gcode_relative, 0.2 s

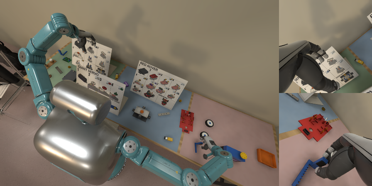R 358 -709 55, 0 0 -100, 97 23 0, 19, tips 15 23 124, 15 70 126, 6 43 75. L 521 249 423, 0 0 -100, -100 0 0, 69, tips 15 -5 124, 24 -88 126, 6 -88 125. Base. Camera 38 -255 949, 50 13 -86, 38 -92 9

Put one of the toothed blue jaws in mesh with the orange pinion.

T1 G91 G1 X0.0 Y0.0 Z0.0 A0.0 B0.0 C0.0 S11.1
T1 M100 (thumb) 0.0 4.6 -0.1
T1 M100 (index) 0.0 -3.9 0.5
T2 G91 G1 X0.0 Y0.0 Z0.0 A0.0 B0.0 C0.0 S68.8
